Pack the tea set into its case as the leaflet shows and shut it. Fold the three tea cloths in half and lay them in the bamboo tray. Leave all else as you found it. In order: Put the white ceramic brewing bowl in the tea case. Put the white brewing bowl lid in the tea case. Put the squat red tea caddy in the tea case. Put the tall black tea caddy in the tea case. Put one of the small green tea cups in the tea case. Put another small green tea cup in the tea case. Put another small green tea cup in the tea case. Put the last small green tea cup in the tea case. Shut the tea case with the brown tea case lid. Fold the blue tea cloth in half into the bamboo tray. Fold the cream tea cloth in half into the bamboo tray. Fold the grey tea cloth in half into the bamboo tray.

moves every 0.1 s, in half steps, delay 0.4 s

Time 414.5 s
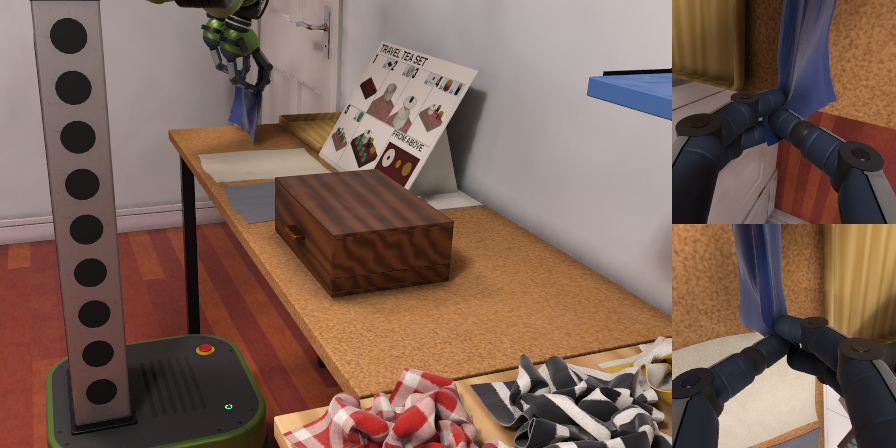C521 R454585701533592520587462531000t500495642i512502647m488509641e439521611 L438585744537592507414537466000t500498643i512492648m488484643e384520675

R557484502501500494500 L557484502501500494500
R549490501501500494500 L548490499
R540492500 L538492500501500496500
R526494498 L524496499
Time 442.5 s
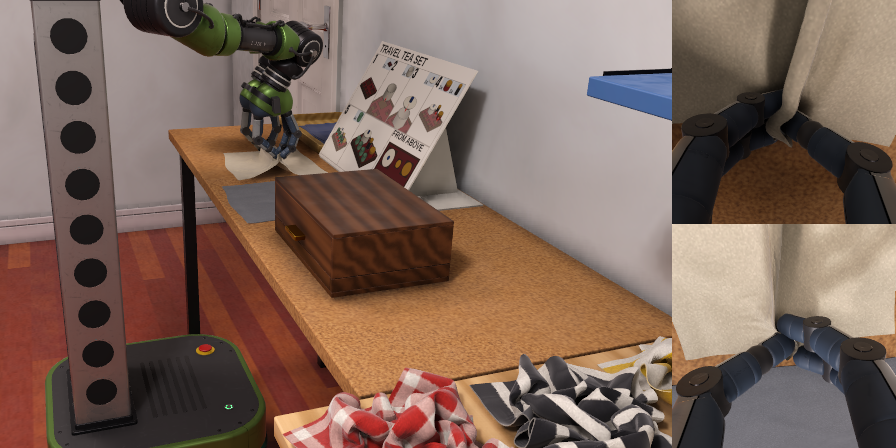C521 R470609643509599511593487535000t500499643i512504648m488513642e427530580 L458617686507600495407504464000t500503644i512496647m488490643e391531694

R503434506510502472500 L494426501510500470500
R505432509510502474500t500521487 L495426507510500472500
R507434517510500474500 L498430512508498475500
R508436527509500478500 L500434524509498478500
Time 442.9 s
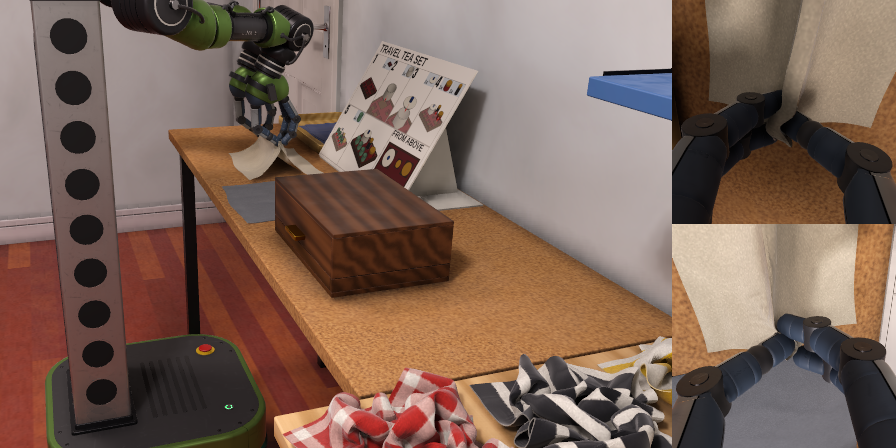C521 R470602643520597515591476534000t500499643i512504648m488513642e423529575 L457607686524597502409523465000t500503644i512496647m488490643e378529695

R507442537507500479500m500493498 L503440534507498479500
R509448547507500481500 L505448546507500481500
R508458555507500481500t500521486 L506458554507500481500
R509468561506500485500m500493497 L505468562506500485500
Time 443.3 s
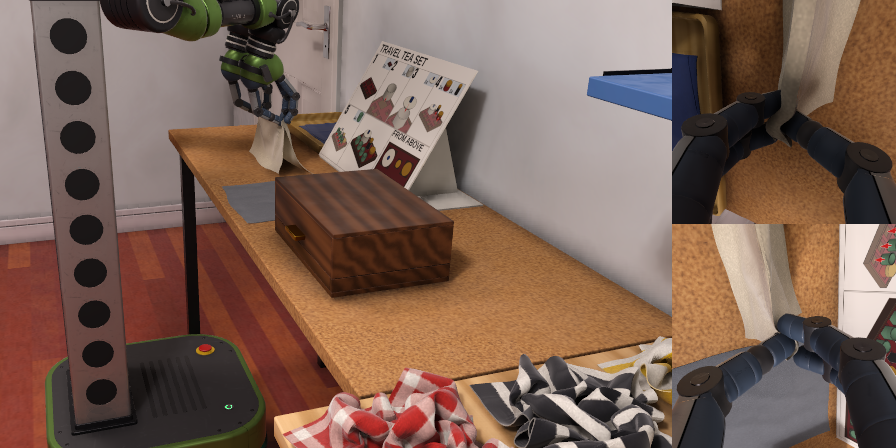C521 R472591645533592520587462531000t500499643i512504648m488513643e421527568 L457596687538592507414538466000t500503644i512496647m488490643e367526697

R508478568504500489500 L506478566504500489500
R508484572 L506482570
R506488572503500495500 L504488572503500493500
R504490572503500495500 L504490572
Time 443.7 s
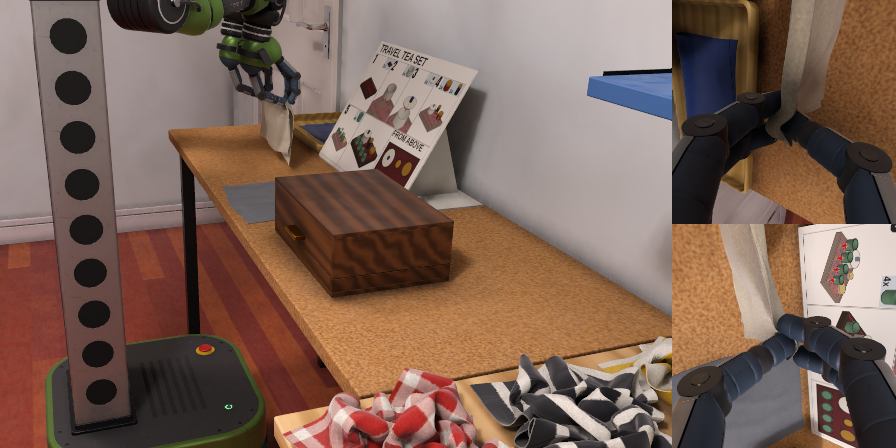C521 R473583653543587523582452530000t500499643i512504648m488513643e424527568 L458587694548587511419548467000t500503644i512496647m488490643e360523695

R504492572503500495500 L504492572503498495500
R502492572503500495500 L504494572503498495500
R502494572 L502494572
R502496568501500496500 L502496568501500496500
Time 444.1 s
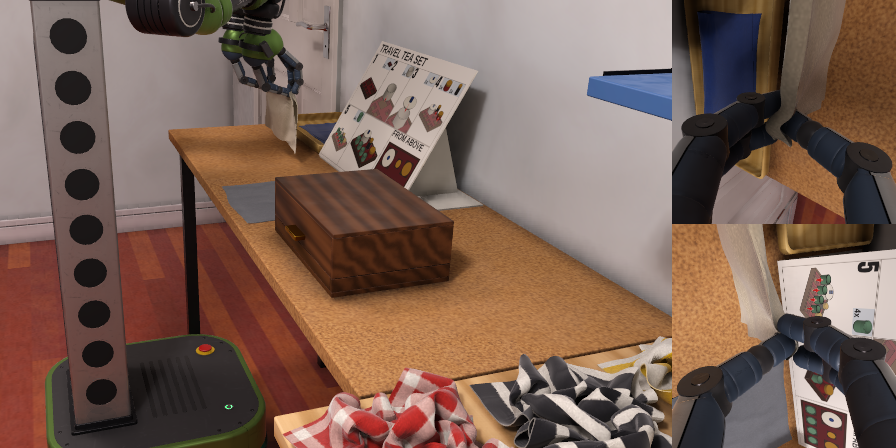C521 R475580664546585525580448529000t500499643i512504648m488513643e429529575 L459585705551585512421552468000t500503644i512496647m488490643e360523687

R501496564 L501496564
R502498554502500498500 L502498556502500498500
R500498544502500498500 L500498544502500498500
R500498528 L500498528
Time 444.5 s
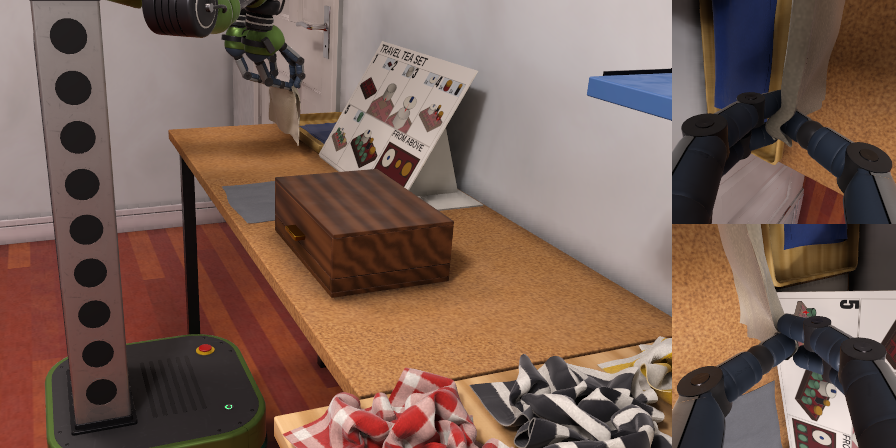C521 R475579674548584526579446528000t500499643i512504648m488513643e433531584 L459584715553584513422554468000t500503644i512496647m488490643e364524680

hold
L499500504502498500500
hold
hold
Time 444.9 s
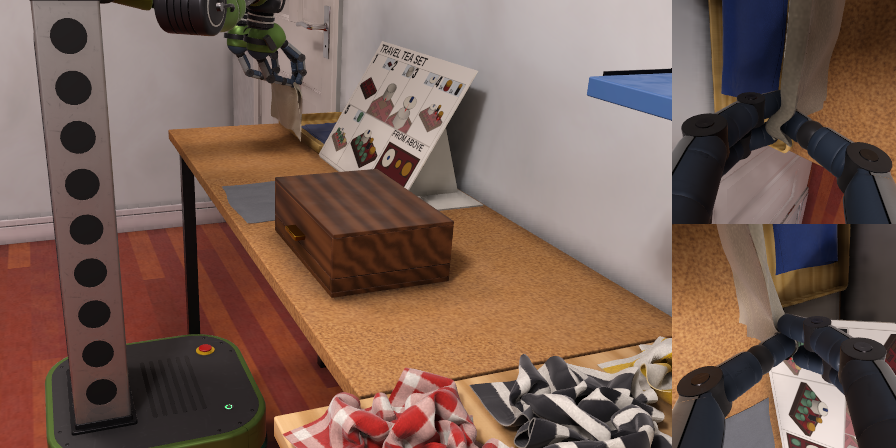C521 R476579684550583526578444528000t500499643i512504648m488513643e436531592 L460583726554583513423556469000t500503644i512496647m488490643e370525677

hold
hold
hold
L500498498
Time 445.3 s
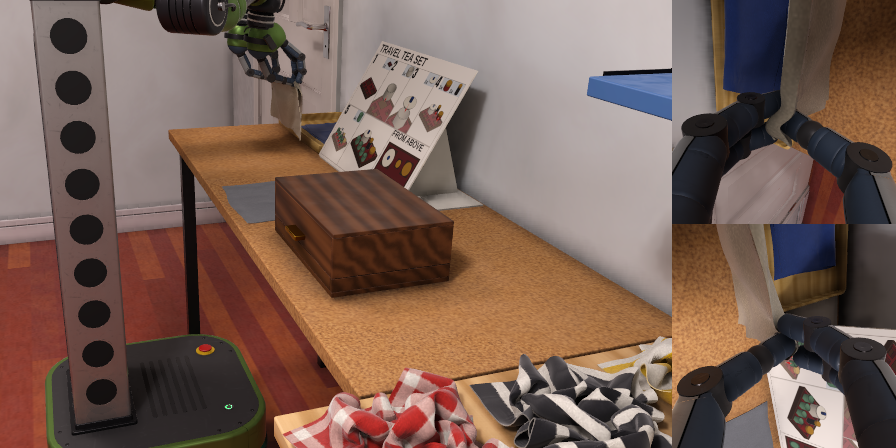C521 R476579685550583526578444527000t500499643i512504648m488513643e437531593 L460583727554583514423556469000t500503644i512496647m488490643e371526677

R499500496 L499498496
hold
hold
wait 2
R501498510 L503494510
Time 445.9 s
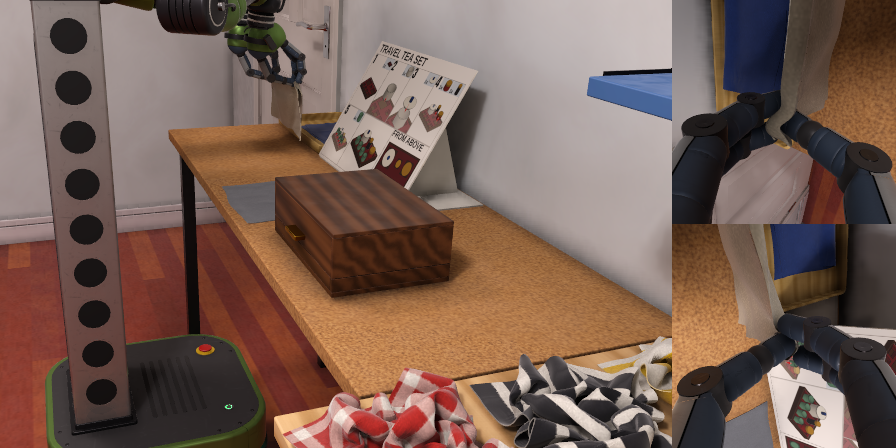C521 R476579685550583526578444528000t500499643i512504648m488513643e437531593 L460583727554583514423556469000t500503644i512496647m488490643e371526677

R505496521 L507490523
R511496537 L513486536
R519496546 L517484546
R525496549500500502500 L523486549
R532498550 L530488550498500502500
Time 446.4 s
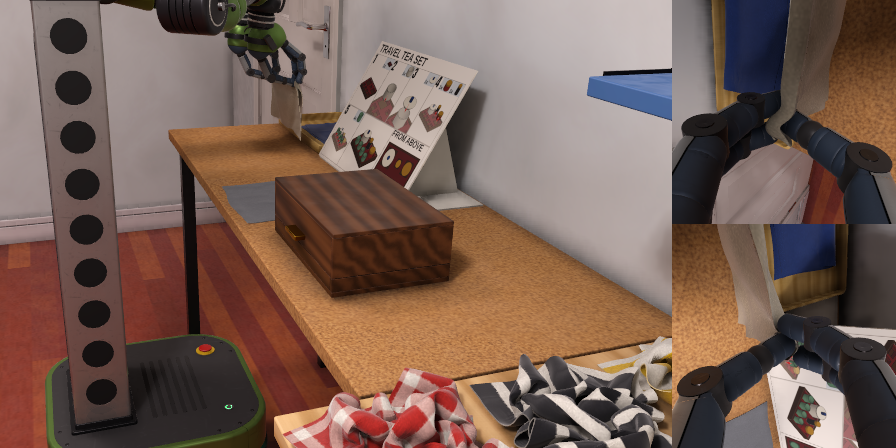C521 R476579686550583526578444527000t500499643i512504648m488513643e437531593 L460583727554583514423556469000t500503644i512496647m488490643e371526677

R537502545 L537492545
R540506541 L540498541
R537518531500500502500 L537508531
R531528522 L531516522
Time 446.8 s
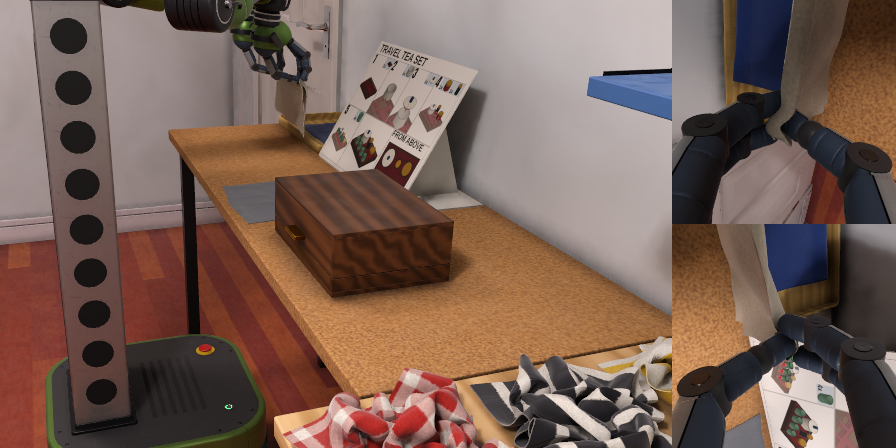C521 R479579693550583526578444528000t500499643i512504648m488513643e439530600 L463581735554583514423556469000t500503644i512496647m488490643e377527679

R520534511 L520524511
R513534504500500500500 L513526506
R510530501 L510526503
R512526502 L513524504500500502500
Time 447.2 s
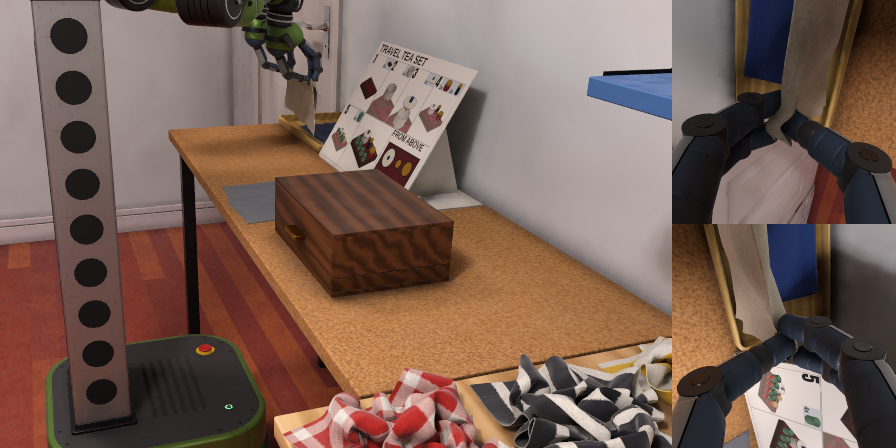C521 R485581700549583526579445528000t500499643i512504648m488513643e442529608 L469582741553583513423555468000t500503644i512496647m488490643e385530684

R515524504500500500500 L515524504
R515526504498500502500 L515526504
R510526503 L510528503500500502500
R508528501 L508528501
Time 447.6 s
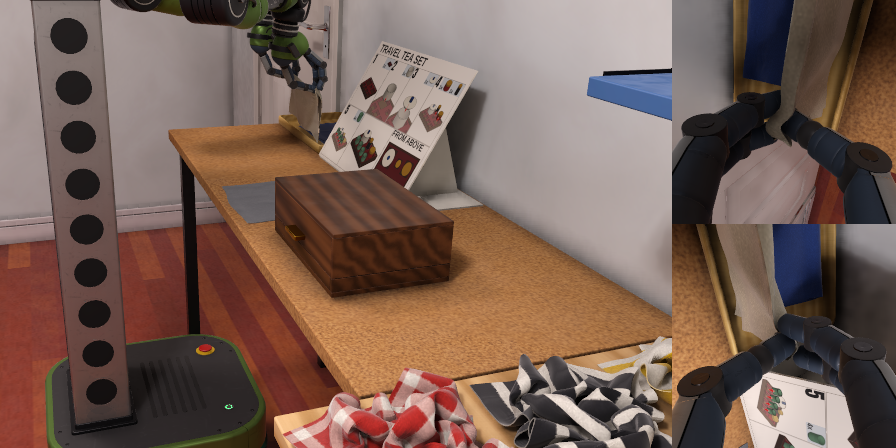C521 R488586701548584526579446528000t500499643i512504648m488513643e443528611 L472586743553583513423555468000t500503644i512496647m488490643e388530687

R506530501500500502500 L506528501498500502500
R510528501 L508528503
R515526504 L513526504
R519522505 L519522505
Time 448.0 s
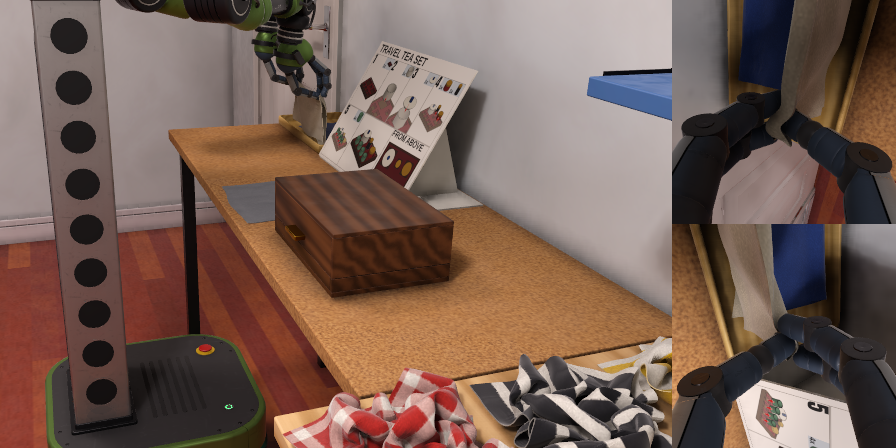C521 R490590702548584525580446528000t500499643i512504648m488513643e445528613 L474590743553584513422554468000t500503644i512496647m488490643e390530689

R519522507500500502500 L521520507500500502500
R519522505 L521522505
R521522505 L521522505
R521522505500500502500 L521522505
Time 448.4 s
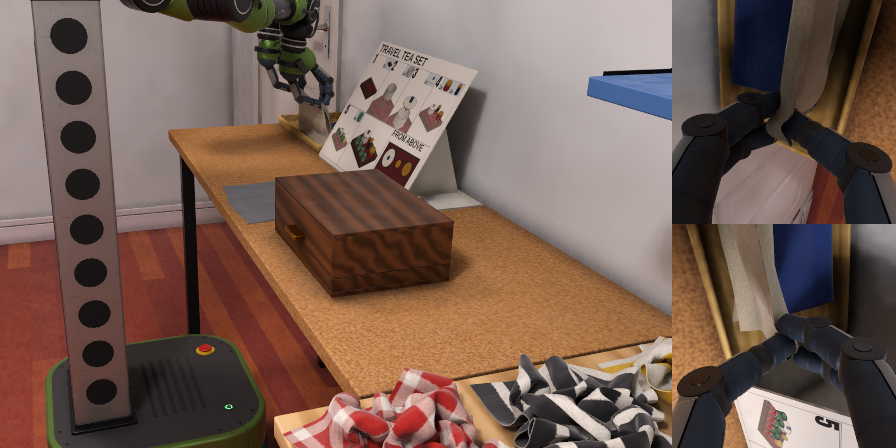C521 R491594702547585525580447528000t500499643i512504648m488513643e446527614 L476594744552585513421553468000t500503644i512496647m488490643e392531690

R521522505 L519522505498500502500
R519522505 L519522507
R521522507498500502500 L521520507
R521522505 L521522507
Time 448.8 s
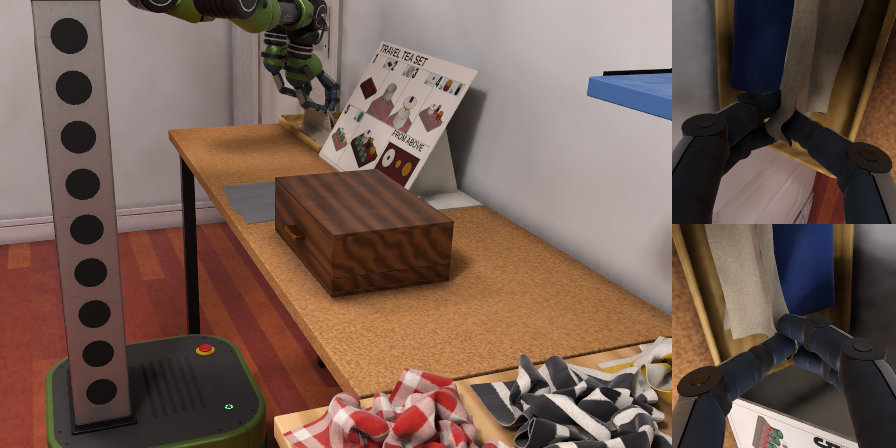C521 R495599704546585525581448528000t500499643i512504648m488513643e448526617 L480599746551585513421552468000t500503644i512496647m488490643e396531693

R521522507 L521520507500500502500
R519522505 L521522505
R519522505500500502500 L521520505
R521520505 L521520505
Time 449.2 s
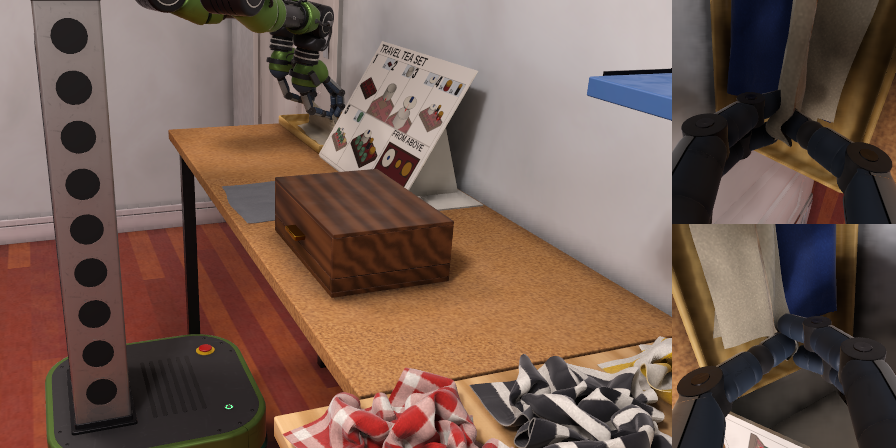C521 R499603705545586524581449529000t500499643i512504648m488513643e450525621 L483602747550586512420551467000t500503644i512496647m488490643e400531696

R521520505 L521520505498500502500
R523520507500500502500 L521520507
R523522507 L521520507
R523520507 L521520507
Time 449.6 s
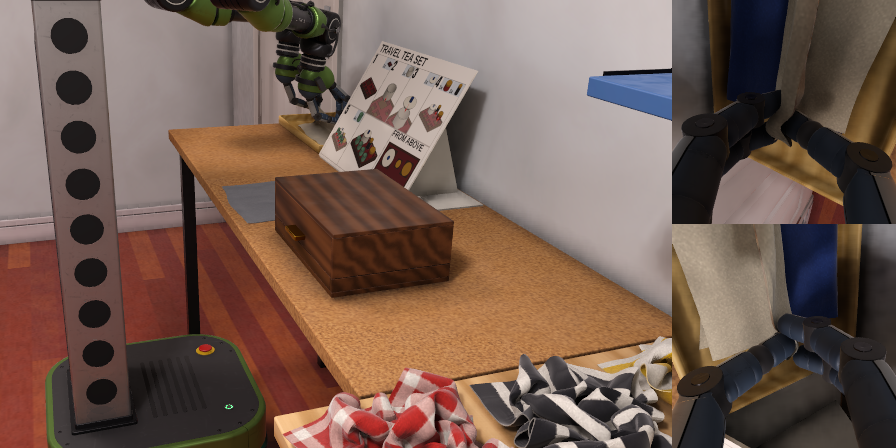C521 R502606706545586524581450529000t500499643i512504648m488513643e453523625 L486606748549586512420550467000t500503644i512496647m488490643e404530698

R519518505 L519520505500500502500
R517516506 L519516505
R512510502500500502500 L512510502
hold
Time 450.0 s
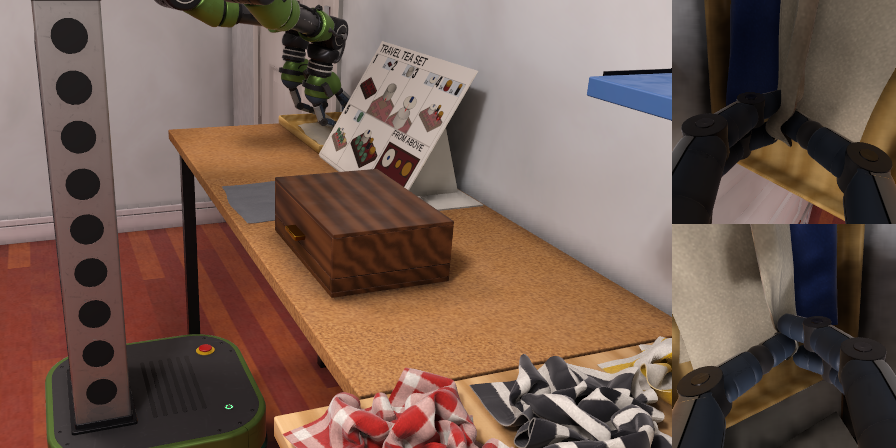C521 R506610708544587524582451529000t500499643i512504648m488513643e457520629 L490610750548587511419549467000t500503644i512496647m488490643e408530701

L502500500
R500498498500500500500
hold
hold
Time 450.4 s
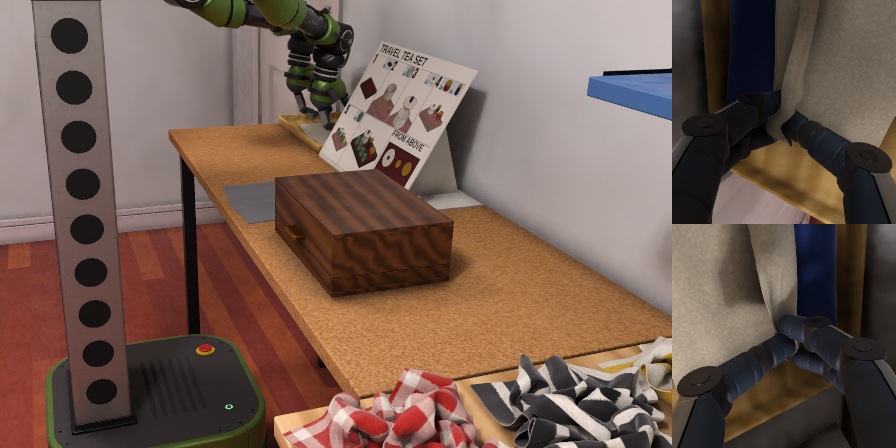C521 R509613709543587524582451529000t500499643i512504648m488513643e460517633 L493612751548587511419549467000t500503644i512496647m488490643e412529704

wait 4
Rt500517489i500478488m500495498 Lt500480487i500521488m500507497
Rt500499498i500497496m500504501 Lt500498496i500503496m500496501
Rt500477502i500513499m500514503 Lt500519501i500487499m500483503
Rt500471503i500521499m500517503 Lt500525502i500480500m500480504
Rt500468503i500526499m500514502 Lt500530503i500473500m500483503
Rt500485501i500518500 Lt500516501i500481500m500491501
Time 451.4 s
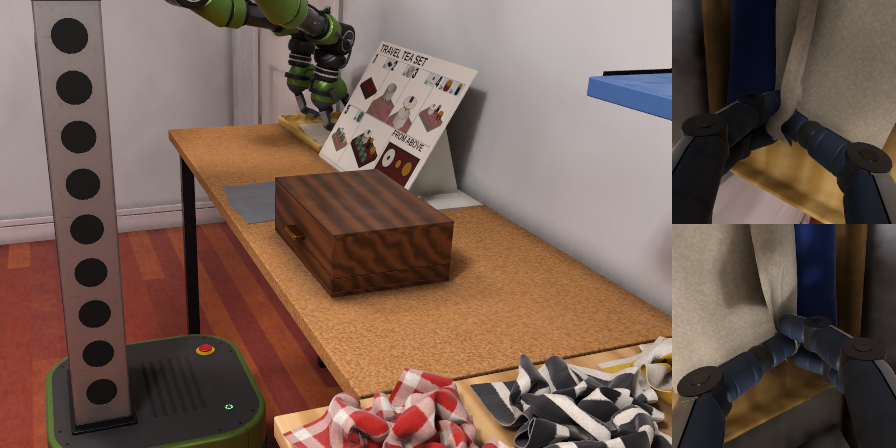C521 R509613709543587524583452529000t500499643i512504648m488513643e461516634 L493613751548587511419549467000t500503644i512496647m488490643e412529704

Rm500503501 Lt500506500i500490500
Ri500503501 Lm500499500
R500498498 L500498498
R504496499 L504496499t500501500
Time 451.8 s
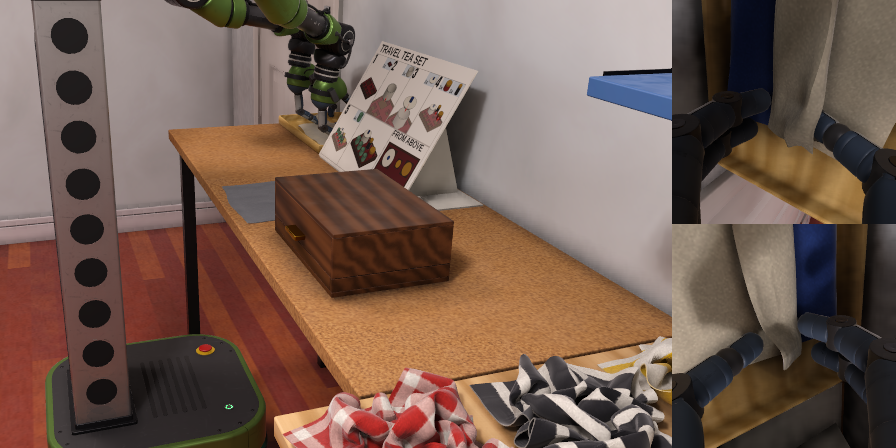C521 R509613709543587524583452529028t500477645i512518646m488526646e461516634 L493613751548587511419549467026t500522645i512482647m488475646e412529704

R506494501500500498500t500498501 L508494501
R508492501 L510492501500500498500
R510492501 L510490503
R510492501502500498500 L510490503502500498500
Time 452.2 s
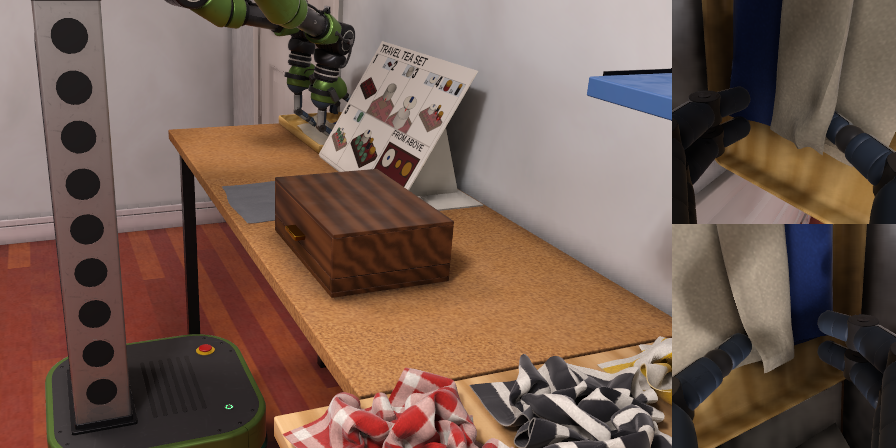C521 R509613709543587524583452529046t500469645i512531647m488531647e461516634 L493613751548587511419549467046t500532645i512469647m488469647e412529704

R510490503t500501500 L510490503
R508490503 L510490501
R510490503 L510490501
R510490503500500498500 L510490503500500498500
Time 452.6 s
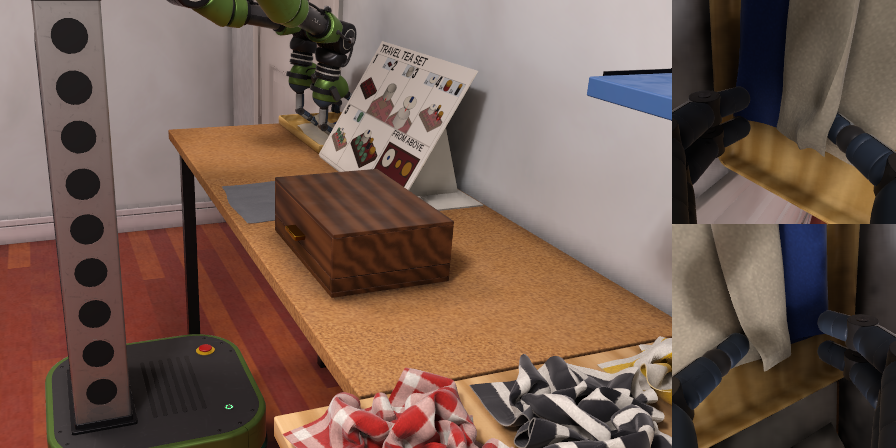C521 R510612710543587523582451529048t500467646i512531647m488531647e461516635 L494612751548587511419549467046t500532645i512469647m488469647e413529705

R510490503 L508490503
R510490503502500498500 L508490503502500498500
R508490501 L508490501
R508490501502500498500 L510490501502500498500
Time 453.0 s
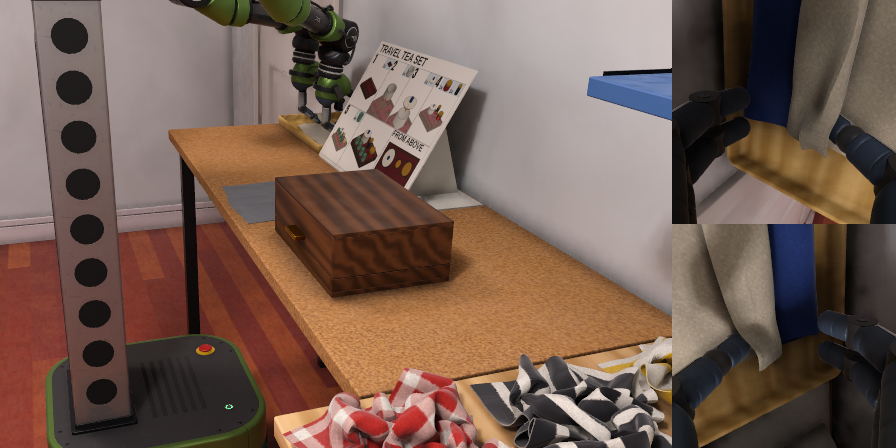C521 R512611710544587524582450529047t500467646i512531647m488531647e462515635 L496610752549587512420550467046t500532645i512469647m488469647e414529705

R508492501 L510492501
R510492501 L510492503
R508492501 L508492501
hold
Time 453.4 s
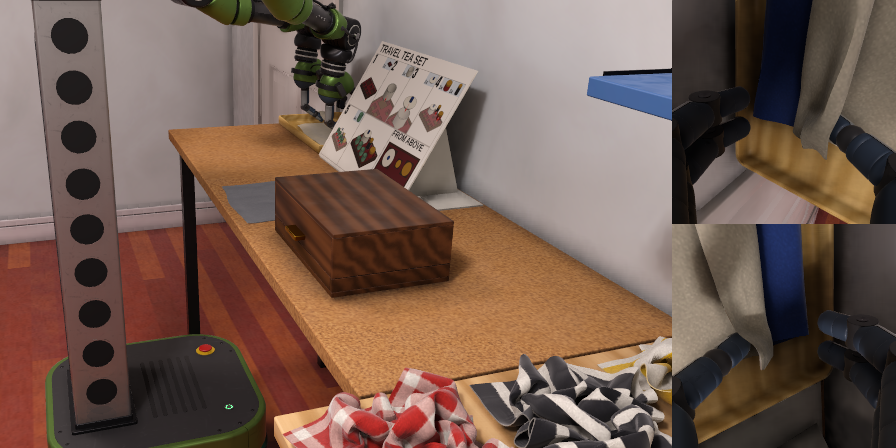C521 R514609711545586524581449529047t500467646i512531647m488531647e463515636 L498609753549586512420550468046t500532645i512469647m488469647e415528706

hold
hold
hold
hold
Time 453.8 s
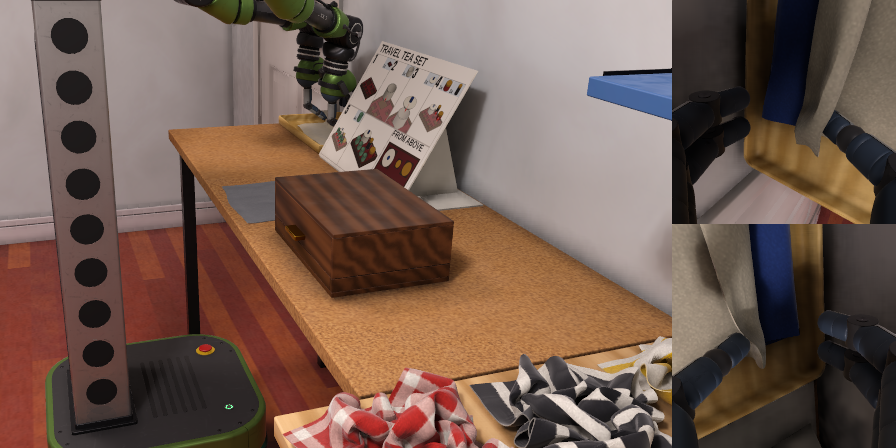C521 R515608712545586524581449529047t500467646i512531647m488531647e464514636 L500608753550586512420551468046t500532645i512469647m488469647e416528706

hold
R500498498
R497492496t500498500i500503500m500503500 L496494499t500503500i500497500m500497500
R493482495 L491482495
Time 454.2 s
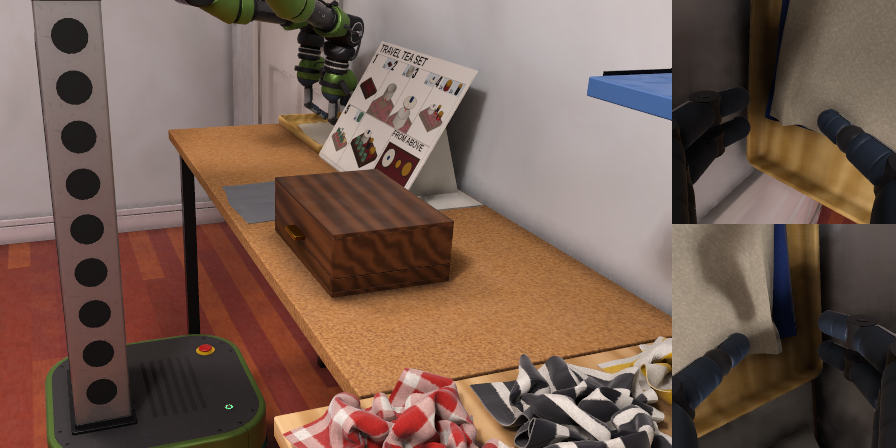C521 R516608712545586524581449529047t500467646i512531647m488531647e464514636 L500608753550586512420551468046t500532645i512469647m488469647e416528706

R482472490 L483470492i500498500
R472462488 L472460486
R457456480 L457456480
R441454472 L441456472
R426458462 L426458462
